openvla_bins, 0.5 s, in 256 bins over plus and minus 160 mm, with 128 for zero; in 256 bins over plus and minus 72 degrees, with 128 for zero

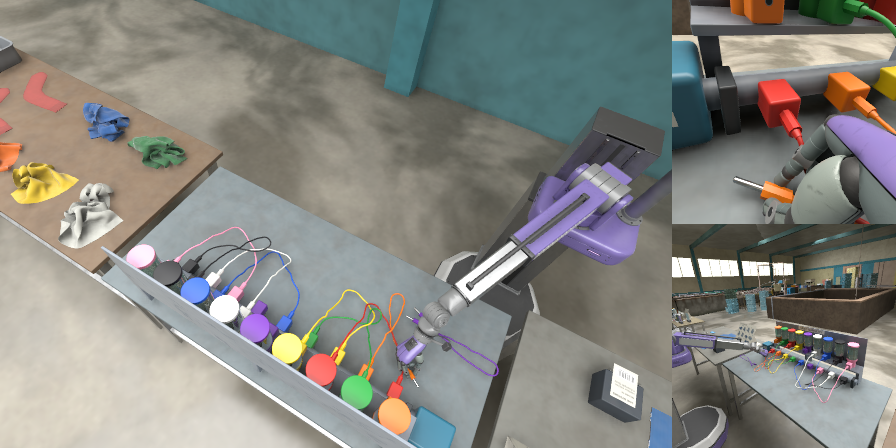R 252 502 1241, 16 87 46, -94 27 -18, 0, tips 15 34 122, 16 60 122, 7 36 86, -9 31 78, -18 32 70. Base. Camera 1309, 6 -56 -83

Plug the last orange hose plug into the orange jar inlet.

128 128 128 128 128 128 0 130 143 121 131 113 122 128 126 122 128 127 124 130 126 121 128 128 128
